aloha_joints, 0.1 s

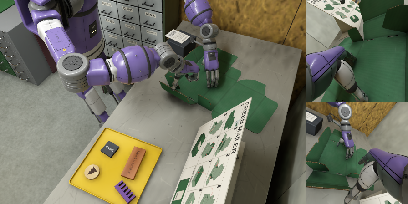R joints 96 36 -89 90 86 -49 -6, 529 -39 169, 1 0 -100, 51 86 1, 70, tips 15 -13 123, 15 102 125, 6 44 74, -10 40 66. L joints 88 41 -105 70 119 -27 -49, 553 173 16, 4 -3 -100, -56 83 -4, 96, tips 13 12 122, 21 -106 124, 4 -96 126, -13 -107 122. Torso joints 505. Base. Camera 799 -704 914, -35 53 -77, 87 50 -5
[1.540, 0.721, -1.840, 1.221, 2.078, -0.479, -0.862, 1.00, 0.013, 0.012, 0.122, 0.021, -0.106, 0.124, 0.004, -0.096, 0.126, -0.013, -0.107, 0.122, 1.677, 0.630, -1.549, 1.574, 1.504, -0.852, -0.113, 0.73, 0.015, -0.013, 0.123, 0.015, 0.102, 0.125, 0.006, 0.044, 0.074, -0.010, 0.040, 0.066, 0.505, 0.000, 0.000, 0.000]

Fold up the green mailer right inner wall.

[1.549, 0.672, -1.913, 1.212, 2.049, -0.438, -0.763, 1.00, 0.019, 0.007, 0.123, 0.021, -0.106, 0.124, 0.004, -0.103, 0.128, -0.013, -0.107, 0.122, 1.678, 0.624, -1.546, 1.559, 1.512, -0.854, -0.124, 0.73, 0.015, -0.013, 0.123, 0.015, 0.105, 0.124, 0.006, 0.044, 0.073, -0.010, 0.040, 0.066, 0.505, 0.000, 0.000, 0.000]
